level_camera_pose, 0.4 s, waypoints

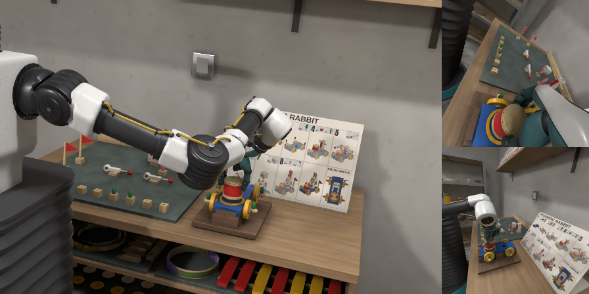R 89 559 1348, 0 100 -1, -81 1 59, 51, tips 15 14 125, 24 80 125, 6 80 125, -10 43 56, -22 42 51. Base. Camera 690, 3 32 95, 100 -9 0
R522640587500600499419501559051t500500500i500500500m500500500r500500500l500500500 B500500500

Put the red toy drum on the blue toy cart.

R522644587500600499419501559037t502523496i499489498m500489497r500499500l501500500
